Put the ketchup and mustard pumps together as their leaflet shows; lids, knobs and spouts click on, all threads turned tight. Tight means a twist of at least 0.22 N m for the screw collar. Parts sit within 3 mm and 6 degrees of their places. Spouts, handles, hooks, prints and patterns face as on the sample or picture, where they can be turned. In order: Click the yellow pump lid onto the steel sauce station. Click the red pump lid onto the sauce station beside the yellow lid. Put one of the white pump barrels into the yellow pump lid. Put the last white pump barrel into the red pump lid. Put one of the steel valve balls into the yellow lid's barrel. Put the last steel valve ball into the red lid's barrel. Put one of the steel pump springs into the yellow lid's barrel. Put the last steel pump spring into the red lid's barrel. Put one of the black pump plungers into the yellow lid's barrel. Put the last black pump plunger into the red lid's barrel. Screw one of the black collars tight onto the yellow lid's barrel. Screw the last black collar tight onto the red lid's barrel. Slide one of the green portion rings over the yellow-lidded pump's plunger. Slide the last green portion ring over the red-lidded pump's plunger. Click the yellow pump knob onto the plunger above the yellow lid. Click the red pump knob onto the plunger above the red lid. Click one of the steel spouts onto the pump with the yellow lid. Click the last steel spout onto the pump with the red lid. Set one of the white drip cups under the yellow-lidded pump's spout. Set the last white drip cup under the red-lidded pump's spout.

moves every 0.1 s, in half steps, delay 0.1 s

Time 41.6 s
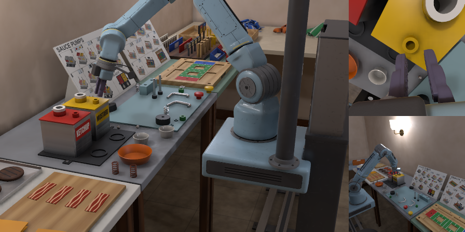C522 R434639628472595487456500590022e516545653

R546534548501458498500
R540540543500462500500
R534546534498468499500
R527550526500474500500
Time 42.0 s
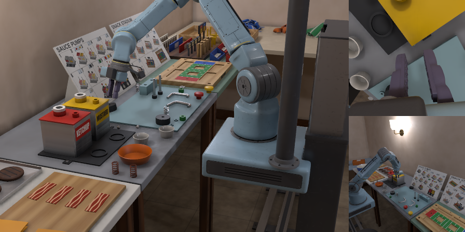C522 R446646640479595478426500568021e523551667

R518558519500484500500
R512566513
R505562507
R502548501
